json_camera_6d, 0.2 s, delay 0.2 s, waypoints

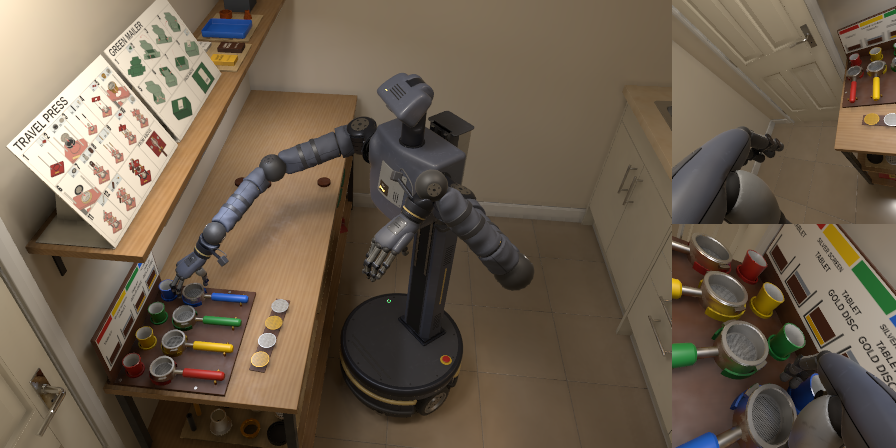R -482 215 1848, -7 73 68, -84 33 -44, 78, tips 15 0 124, 24 93 125, 6 93 126, -10 41 63, -22 40 58. L 122 91 1341, 1 75 66, 83 -37 41, 96, tips 15 12 123, 21 -106 124, 4 -106 125, -13 -107 122, -28 -104 102. Base. Camera 1440, -1 -75 -66
{"right": {"position": [-0.482, 0.215, 1.848], "rotation": [0.543, 0.602, -0.585, -0.836, 0.328, -0.439], "gripper": 0.078, "thumb": [0.015, 0.000, 0.124], "index": [0.024, 0.093, 0.125], "middle": [0.006, 0.093, 0.126], "ring": [-0.010, 0.041, 0.063], "little": [-0.022, 0.040, 0.058]}, "left": {"position": [0.122, 0.091, 1.341], "rotation": [-0.556, -0.546, 0.626, 0.831, -0.374, 0.412], "gripper": 0.096, "thumb": [0.015, 0.012, 0.123], "index": [0.021, -0.106, 0.124], "middle": [0.004, -0.106, 0.125], "ring": [-0.013, -0.107, 0.122], "little": [-0.028, -0.104, 0.102]}, "base": [0.000, 0.000, 0.000]}

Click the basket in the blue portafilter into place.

{"right": {"position": [-0.482, 0.209, 1.842], "rotation": [0.546, 0.554, -0.628, -0.838, 0.363, -0.408], "gripper": 0.078, "thumb": [0.015, 0.000, 0.124], "index": [0.024, 0.094, 0.125], "middle": [0.006, 0.094, 0.126], "ring": [-0.010, 0.040, 0.066], "little": [-0.021, 0.039, 0.059]}, "left": {"position": [0.121, 0.090, 1.342], "rotation": [-0.556, -0.546, 0.626, 0.831, -0.374, 0.412], "gripper": 0.096, "thumb": [0.015, 0.012, 0.123], "index": [0.021, -0.106, 0.124], "middle": [0.004, -0.106, 0.125], "ring": [-0.013, -0.107, 0.122], "little": [-0.028, -0.104, 0.102]}, "base": [0.000, 0.000, -0.001]}
